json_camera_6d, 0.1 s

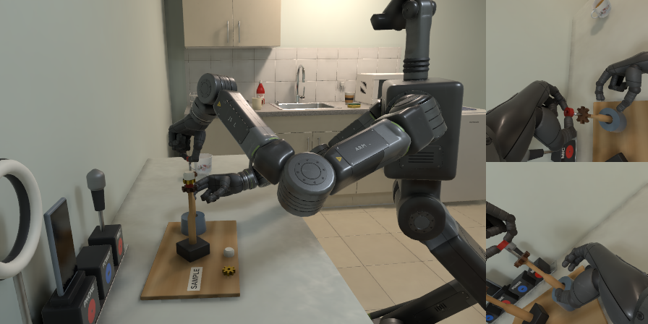R -115 97 980, -46 44 -77, -88 -12 46, 42, tips 15 18 124, 24 75 125, 6 75 125, -10 40 67, -22 39 60. L -148 1 900, -20 97 14, 60 23 -77, 4, tips 18 -33 106, 19 -59 108, 6 -45 63, -11 -42 56, -22 -42 51. Base. Camera 453, -1 -96 -27
{"right": {"position": [-0.115, 0.097, 0.980], "rotation": [-0.109, -0.889, -0.445, -0.881, -0.121, 0.458], "gripper": 0.042, "thumb": [0.015, 0.018, 0.124], "index": [0.024, 0.075, 0.125], "middle": [0.006, 0.075, 0.125], "ring": [-0.010, 0.040, 0.067], "little": [-0.022, 0.039, 0.060]}, "left": {"position": [-0.148, 0.001, 0.900], "rotation": [0.778, 0.064, 0.625, 0.597, 0.235, -0.768], "gripper": 0.004, "thumb": [0.018, -0.033, 0.106], "index": [0.019, -0.059, 0.108], "middle": [0.006, -0.045, 0.063], "ring": [-0.011, -0.042, 0.056], "little": [-0.022, -0.042, 0.051]}, "base": [0.000, 0.000, 0.000]}

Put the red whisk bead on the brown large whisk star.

{"right": {"position": [-0.114, 0.097, 0.980], "rotation": [-0.109, -0.889, -0.446, -0.881, -0.122, 0.458], "gripper": 0.042, "thumb": [0.015, 0.018, 0.124], "index": [0.024, 0.075, 0.126], "middle": [0.006, 0.075, 0.125], "ring": [-0.010, 0.040, 0.066], "little": [-0.022, 0.039, 0.060]}, "left": {"position": [-0.148, 0.007, 0.901], "rotation": [0.778, 0.065, 0.625, 0.597, 0.235, -0.767], "gripper": 0.000, "thumb": [0.019, -0.040, 0.102], "index": [0.020, -0.050, 0.103], "middle": [0.006, -0.045, 0.062], "ring": [-0.011, -0.042, 0.056], "little": [-0.022, -0.042, 0.051]}, "base": [0.000, 0.000, 0.000]}
